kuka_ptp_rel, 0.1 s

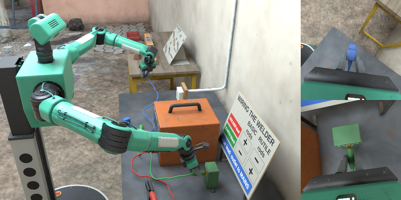R joints 93 48 -122 84 -106 41 -132, 726 -367 81, 43 0 -90, 0 -100 -1, 21. L joints 99 60 -114 86 -100 94 -40, 585 541 184, -19 38 -91, 90 43 -1, 27. Torso joints 684. Base. Camera 369 -1418 1089, 11 86 -49, 99 -14 -1

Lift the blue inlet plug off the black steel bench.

R: PTP_REL {A1 -0.04, A2 -0.15, A3 0.07, A4 -0.26, A5 0.21, A6 0.02, A7 -0.21}
R: GRIP(0.5)
L: GRIP(0.0)
